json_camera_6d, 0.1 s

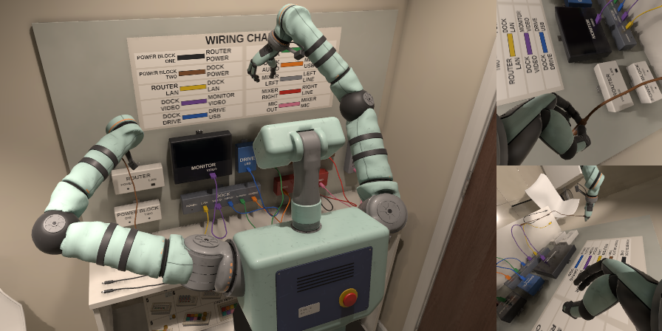R 50 -274 1125, 12 49 87, -98 19 3, 31, tips 13 17 105, 17 61 105, 4 61 105. L -401 -39 1090, -74 44 52, -32 45 -83, 0, tips 14 -31 90, 16 -47 91, 5 -38 53. Base. Camera 921, 1 -88 -48
{"right": {"position": [0.050, -0.274, 1.125], "rotation": [0.143, 0.854, -0.499, -0.982, 0.185, 0.035], "gripper": 0.031, "thumb": [0.013, 0.017, 0.105], "index": [0.017, 0.061, 0.105], "middle": [0.004, 0.061, 0.105]}, "left": {"position": [-0.401, -0.039, 1.090], "rotation": [0.597, 0.777, 0.198, -0.316, 0.455, -0.833], "gripper": 0.000, "thumb": [0.014, -0.031, 0.090], "index": [0.016, -0.047, 0.091], "middle": [0.005, -0.038, 0.053]}, "base": [0.000, 0.000, 0.000]}

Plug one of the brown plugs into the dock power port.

{"right": {"position": [0.050, -0.274, 1.125], "rotation": [0.143, 0.854, -0.500, -0.982, 0.184, 0.034], "gripper": 0.031, "thumb": [0.013, 0.017, 0.104], "index": [0.018, 0.061, 0.106], "middle": [0.004, 0.061, 0.105]}, "left": {"position": [-0.427, -0.057, 1.079], "rotation": [0.583, 0.781, 0.224, -0.291, 0.458, -0.840], "gripper": 0.000, "thumb": [0.018, -0.049, 0.079], "index": [0.019, -0.031, 0.079], "middle": [0.005, -0.038, 0.053]}, "base": [0.000, 0.000, 0.000]}
